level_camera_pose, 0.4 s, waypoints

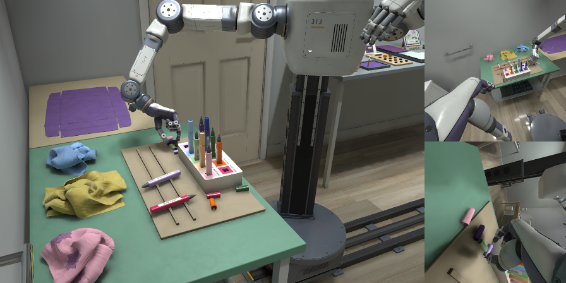R -146 606 1230, 30 76 -57, 89 0 46, 16, tips 15 25 125, 15 69 126, 7 43 74, -10 40 66, -21 39 59. L 458 203 1066, -14 94 32, 85 -6 53, 96, tips 15 12 123, 21 -106 124, 4 -106 125, -13 -107 122, -28 -104 102. Base. Camera 1456, 0 45 89, 100 0 0
R464651557530576443589500546016t500500500i500500500m500500500r500500500l500500500 L615551517486594532585494553096t500500500i500500500m500500500r500500500l500500500 B500500500

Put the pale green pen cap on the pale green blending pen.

R463653558529577443589500546015 L615551517487594532585494553096
